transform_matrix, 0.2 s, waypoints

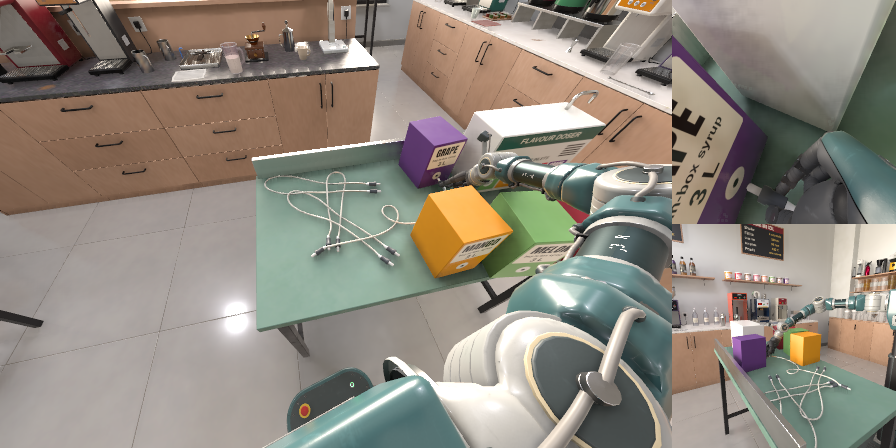R 519 -639 45, 58 41 -70, -1 -86 -51, 2, tips 16 35 124, 16 59 125, 7 45 62, -10 43 56, -22 42 51. Base. Camera 121 -37 611, 56 -24 -80, -40 -92 0
matrix: 0.812 -0.006 0.584 0.519 -0.304 -0.858 0.413 -0.639 0.499 -0.513 -0.698 0.045; gripper: 0.002; thumb: 0.016 0.035 0.124; index: 0.016 0.059 0.125; middle: 0.007 0.045 0.062; ring: -0.010 0.043 0.056; little: -0.022 0.042 0.051
base: 0.000 0.000 0.000

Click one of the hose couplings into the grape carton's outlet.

matrix: 0.812 -0.005 0.584 0.524 -0.303 -0.858 0.414 -0.639 0.499 -0.513 -0.698 0.051; gripper: 0.000; thumb: 0.018 0.049 0.120; index: 0.018 0.046 0.121; middle: 0.006 0.045 0.063; little: -0.021 0.042 0.051
